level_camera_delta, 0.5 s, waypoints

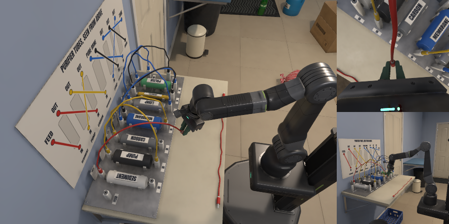R 65 867 562, -28 96 -6, -50 -9 86, 14. Base. Camera 999, 0 79 61, 100 0 0

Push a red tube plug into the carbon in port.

R444489485477514534487
